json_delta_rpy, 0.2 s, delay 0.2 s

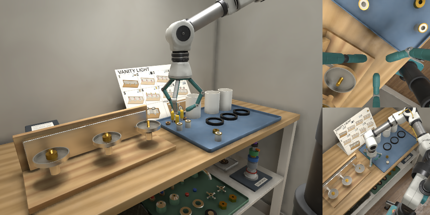R 459 -193 114, 0 0 -100, -100 9 0, 42, tips 0 -27 167, 24 14 167, -24 14 168. Base. Camera 36 349 369, 66 -69 -30, -73 -68 -3

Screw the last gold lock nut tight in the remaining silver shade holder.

{"arm": {"position": {"x": -9.8, "y": -28.5, "z": -7.9}, "rotation": {"roll": -0.4, "pitch": 0.0, "yaw": 8.0}}}
